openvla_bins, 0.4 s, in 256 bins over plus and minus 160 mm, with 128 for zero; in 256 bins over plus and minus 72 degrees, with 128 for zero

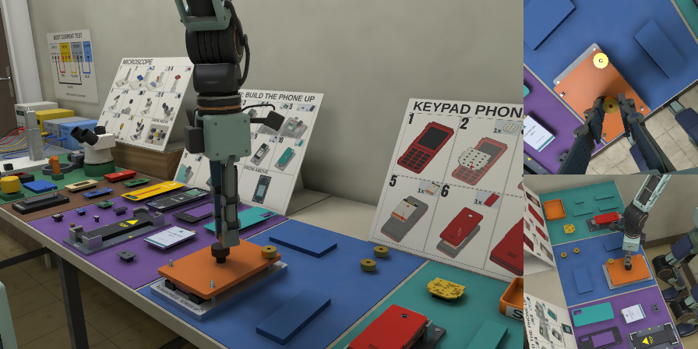R -55 85 683, 3 96 27, 38 24 -89, 25. Base. Camera 366, -3 -96 -27

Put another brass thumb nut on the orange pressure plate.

84 131 129 126 54 107 0 128 128 128
